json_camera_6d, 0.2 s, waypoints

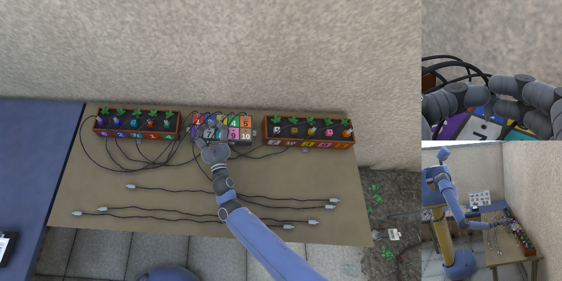R -7 -70 931, -19 -88 43, 97 -24 -6, 0, tips 0 -13 159, 15 6 157, -15 13 160. Base. Camera 927, -1 -41 -91
{"arm": {"position": [-0.007, -0.070, 0.931], "rotation": [-0.153, -0.406, -0.901, 0.969, -0.240, -0.057], "gripper": 0.000, "thumb": [0.000, -0.013, 0.159], "index": [0.015, 0.006, 0.157], "middle": [-0.015, 0.013, 0.160]}, "base": [0.000, 0.000, 0.000]}

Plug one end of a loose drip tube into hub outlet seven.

{"arm": {"position": [-0.007, -0.069, 0.931], "rotation": [-0.153, -0.406, -0.901, 0.969, -0.239, -0.056], "gripper": 0.000, "thumb": [0.000, 0.001, 0.149], "index": [0.015, -0.001, 0.154], "middle": [-0.015, -0.001, 0.153]}, "base": [0.000, 0.000, 0.000]}
